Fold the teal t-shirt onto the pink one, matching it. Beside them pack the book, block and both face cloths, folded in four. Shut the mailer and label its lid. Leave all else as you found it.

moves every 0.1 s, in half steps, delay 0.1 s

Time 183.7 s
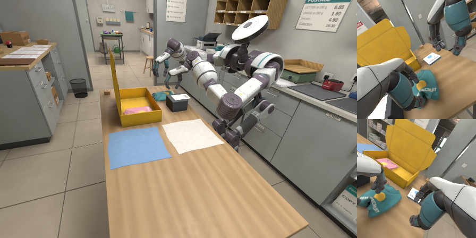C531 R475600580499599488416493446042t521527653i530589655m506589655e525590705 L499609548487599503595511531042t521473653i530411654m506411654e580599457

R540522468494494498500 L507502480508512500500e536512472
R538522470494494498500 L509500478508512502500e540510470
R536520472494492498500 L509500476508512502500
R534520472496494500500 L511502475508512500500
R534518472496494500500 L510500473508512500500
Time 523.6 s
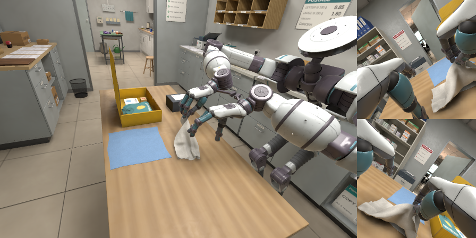C531 R519599424462591482419458460000t524557650i529573655m506564652e564543560 L536599388461591485585542531119t521515651i530372654m506370654e663582325

L498512506t500495501i500503500m500503500
L498512508t500495501i500502500m500501500
L498512508t500486502i500507501m500503500
L498514506t500499500i500501500m500502500
L498514506t500500499i500502499m500505500
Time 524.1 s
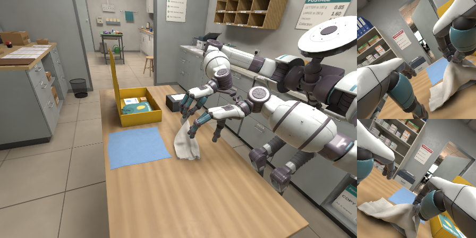C531 R519599424462591482419458460000t524557650i529573655m506564652e564543560 L536602389461591485585542531106t521503654i530379655m506375655e662584326

L498514508t500502499i500501499m500505500
L498516508t500498499i500503500m500505500
L498516508t500497500i500504500m500505500
L498516508t500497500i500505500m500505500
L498516508i500501500m500501500
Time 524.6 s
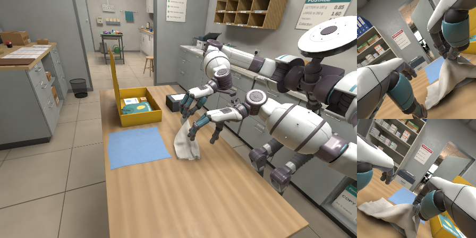C531 R519599424462591482419458460000t524557650i529573655m506564652e564543560 L535606391461591485585542531097t521500653i530384655m506382655e661587327

L498518508t500486501i500507501m500504500
L498518508t500499500i500502500m500502500e498504502
L498520508t500499500i500503500m500505500e498504502
L500520508t500501499i500502499m500505500e496508504
L499522510i500503500m500505500e496510504
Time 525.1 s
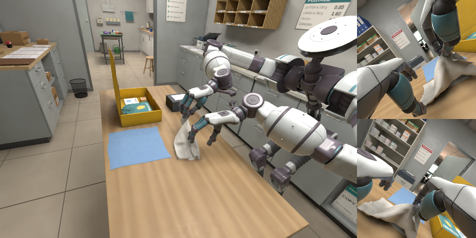C531 R519599424462591482419457460000t524557650i529573655m506564652e564543560 L534611393460591485585542531086t521495654i530389655m506388655e660589328

L499522510t500498500i500504500m500505500
L497522510t500496500i500505500m500505500
L497522510t500495500m500505500
L498520508t500492500i500505500m500505500
L500518506t500496500i500505500m500505500
